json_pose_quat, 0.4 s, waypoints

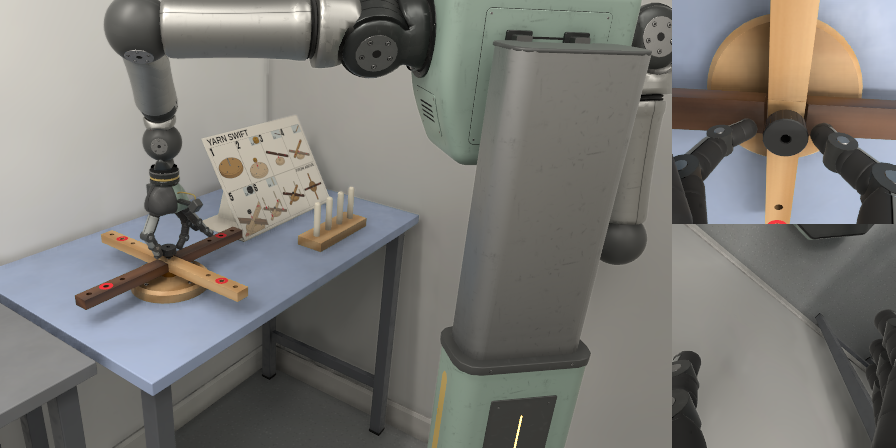R 366 -237 905, 1 0 -100, 0 100 0, 126, tips 0 -75 145, 23 74 147, 0 74 147, -23 74 147. L 326 590 922, 0 1 -100, -70 71 0, 41, tips 0 30 145, 23 -98 134, 0 -29 147, -23 -99 132. Base. Camera -853 467 1477, 90 -19 -39, -18 -98 5
{"right": {"position": [0.366, -0.237, 0.905], "rotation": [0.003, 0.001, 1.000, 0.000], "gripper": 0.126, "thumb": [0.000, -0.075, 0.145], "index": [0.023, 0.074, 0.147], "middle": [0.000, 0.074, 0.147], "ring": [-0.023, 0.074, 0.147]}, "left": {"position": [0.326, 0.590, 0.922], "rotation": [0.002, -0.379, 0.925, 0.002], "gripper": 0.041, "thumb": [0.000, 0.030, 0.145], "index": [0.023, -0.098, 0.134], "middle": [0.000, -0.029, 0.147], "ring": [-0.023, -0.099, 0.132]}, "base": [0.000, 0.000, 0.000]}

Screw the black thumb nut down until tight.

{"right": {"rotation": [0.003, 0.001, 1.000, 0.001]}, "left": {"rotation": [0.000, -0.746, 0.666, 0.001], "thumb": [0.000, 0.029, 0.145], "index": [0.023, -0.102, 0.129], "ring": [-0.023, -0.103, 0.128]}}
